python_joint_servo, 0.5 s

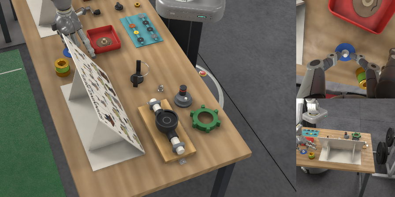R joints 59 33 -1 107 -8 48 -124, 337 -443 30, 3 4 -100, 66 75 5, 25, tips 0 -25 175, 30 124 157, 0 23 178, -30 124 157. Torso joints 721. Camera 1629 29 1272, -65 -7 -76, -14 99 3
arm.servo_j([1.023, 0.569, -0.015, 1.866, -0.140, 0.844, -2.169])
arm.gripper.move(0.025)
arm.move_thumb(0.000, -0.025, 0.175)
arm.move_index(0.030, 0.124, 0.157)
arm.move_middle(0.000, 0.023, 0.178)
arm.move_ring(-0.030, 0.124, 0.157)
torso.move(0.721)

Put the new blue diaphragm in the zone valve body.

arm.servo_j([1.023, 0.568, -0.015, 1.867, -0.140, 0.844, -2.169])
arm.gripper.move(0.010)
arm.move_thumb(0.000, -0.018, 0.175)
arm.move_middle(0.000, 0.014, 0.178)
